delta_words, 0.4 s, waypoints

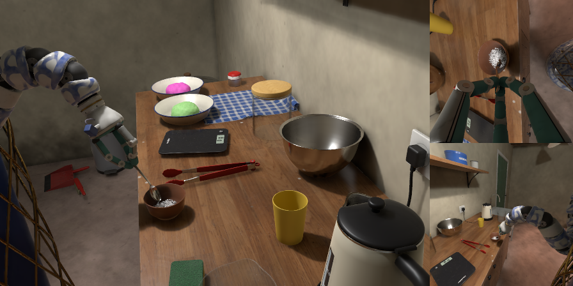R -243 460 816, 45 87 -21, -77 50 40, 0, tips 0 -13 145, 5 0 147, -5 0 147. Camera 594, -3 46 89, 100 8 0

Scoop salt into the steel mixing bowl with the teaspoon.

R right 2 down 32 near 1 tipnear 2 tipright 4 open 8t500510495i480491487m520491487
